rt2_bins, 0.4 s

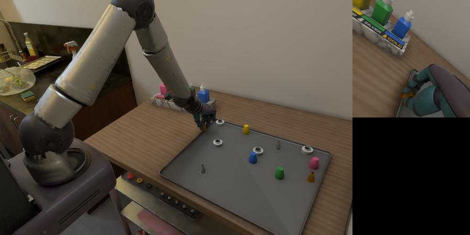R 602 -60 39, 6 0 -100, 100 -1 6, 6, tips 15 35 124, 24 54 126, 6 59 125, -9 40 59, -21 40 54. Base. Camera -98 -552 627, 63 57 -53, 62 -78 -11

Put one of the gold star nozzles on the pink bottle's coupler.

0 158 191 153 128 128 141 255 128 128 128 128 128 128 128 128 128 127 129 127 128 128 127 128 128 128
